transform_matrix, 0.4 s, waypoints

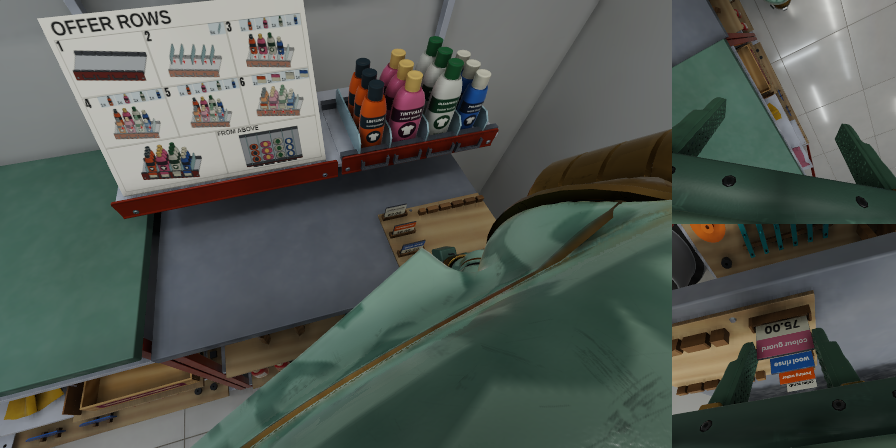R 176 -383 855, 48 -23 -85, 44 90 1, 55. L 324 379 1350, 1 1 -100, -43 90 0, 110. Base. Head -41 56. Camera 91 -46 1455, 42 -36 -83, -66 -75 0
right matrix: -0.759 0.442 0.478 0.176 0.378 0.897 -0.230 -0.383 -0.530 0.006 -0.848 0.855; gripper: 0.055
left matrix: -0.902 -0.431 0.007 0.324 -0.431 0.902 0.005 0.379 -0.009 0.002 -1.000 1.350; gripper: 0.110
base: 0.000 0.000 0.000
head: -0.717 0.986

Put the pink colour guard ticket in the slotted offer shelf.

right matrix: -0.758 0.442 0.479 0.188 0.379 0.897 -0.229 -0.402 -0.531 0.008 -0.848 0.893; gripper: 0.045
